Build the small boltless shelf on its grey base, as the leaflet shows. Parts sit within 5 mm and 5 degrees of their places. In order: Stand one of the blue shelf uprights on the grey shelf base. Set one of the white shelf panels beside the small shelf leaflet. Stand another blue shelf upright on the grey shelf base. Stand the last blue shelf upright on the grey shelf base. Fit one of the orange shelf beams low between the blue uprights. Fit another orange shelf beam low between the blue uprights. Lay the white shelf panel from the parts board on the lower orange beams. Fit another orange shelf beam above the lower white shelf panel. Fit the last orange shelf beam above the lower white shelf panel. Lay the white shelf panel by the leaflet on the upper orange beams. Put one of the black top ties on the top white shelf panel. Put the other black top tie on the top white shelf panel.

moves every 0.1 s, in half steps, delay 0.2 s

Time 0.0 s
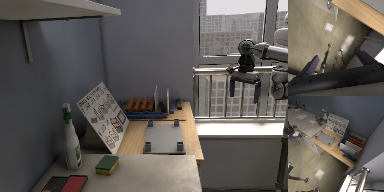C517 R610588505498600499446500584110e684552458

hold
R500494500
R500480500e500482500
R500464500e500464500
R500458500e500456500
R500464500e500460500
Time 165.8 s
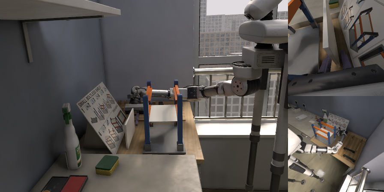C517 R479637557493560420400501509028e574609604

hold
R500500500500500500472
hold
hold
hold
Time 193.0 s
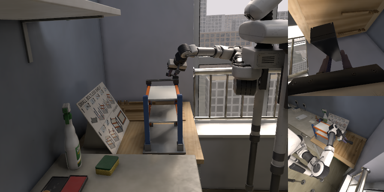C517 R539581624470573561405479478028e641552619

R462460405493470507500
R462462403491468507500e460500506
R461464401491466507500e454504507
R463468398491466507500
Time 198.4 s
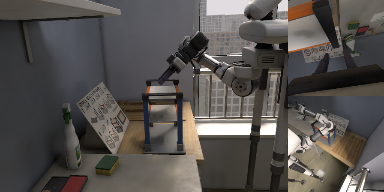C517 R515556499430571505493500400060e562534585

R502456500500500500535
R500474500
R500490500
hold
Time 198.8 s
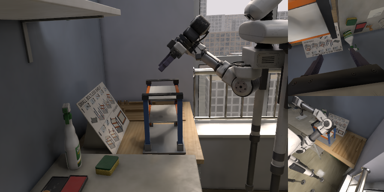C517 R515546499430571505493500400093e563530583

hold
hold
hold
hold
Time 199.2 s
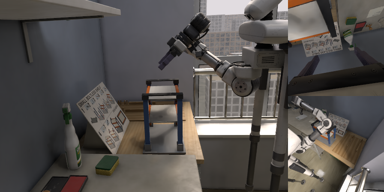C517 R515545499430571505493500400110e563530583

hold
hold
hold
hold
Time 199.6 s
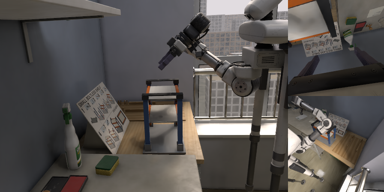C517 R515545499430571505493500400110e563530583

hold
hold
hold
hold
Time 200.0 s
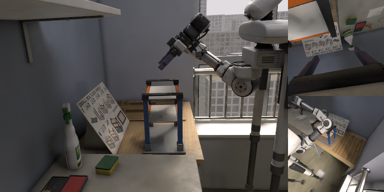C517 R515545499430571505493500400110e563530583

done
